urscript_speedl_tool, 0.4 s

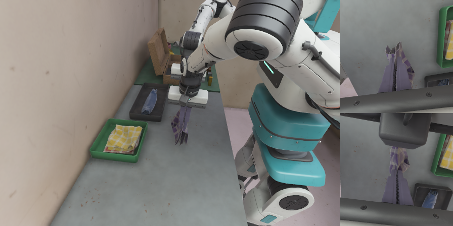R 78 439 676, -3 100 -3, -99 -3 11, 2. L 72 475 582, -2 99 14, -99 -4 13, 4. Base. Camera 624, 2 58 81, 100 -4 0

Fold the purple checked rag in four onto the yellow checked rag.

speedl(in_tool([0.019, 0.075, -0.093, -0.16, 0.04, -0.01]), a=5) # right
rq_move(246) # right
speedl(in_tool([0.004, 0.089, -0.099, -0.15, 0.01, 0.00]), a=5) # left
rq_move(255) # left
set_base([0.000, 0.000, 0.000])
